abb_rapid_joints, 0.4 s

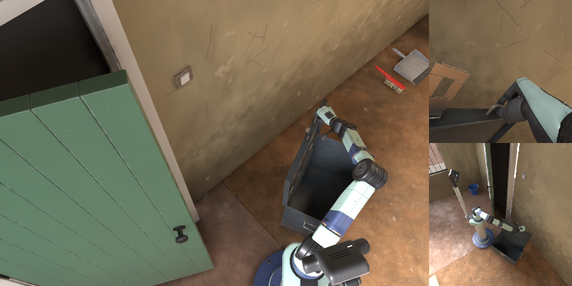R joints 35 66 33 69 -113 -29 60, 774 -49 796, 41 28 -87, 71 50 50, 0, tips 14 41 124, 17 50 125, 6 44 68, -10 40 61, -21 39 55. Camera -341 232 2598, 46 12 -88, 9 -99 -8
MoveAbsJ [34.7,65.9,33.5,69.3,-112.8,-28.9,59.8], vmax, fine, tool0;
g_MoveTo 0.0;
Set_thumb [13.6,41.1,123.9];
Set_index [16.8,49.8,125.2];
Set_middle [6.3,43.8,68.4];
Set_ring [-9.7,39.9,61.0];
Set_little [-20.6,39.4,55.3];

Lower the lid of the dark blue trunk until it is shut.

MoveAbsJ [44.3,64.1,33.0,74.6,-112.3,-28.5,57.6], vmax, fine, tool0;
g_MoveTo 0.2;
Set_thumb [15.8,51.0,120.3];
Set_index [18.8,39.9,121.2];
Set_middle [6.3,43.9,63.5];
Set_ring [-9.7,40.8,56.8];
Set_little [-20.9,39.9,52.7];
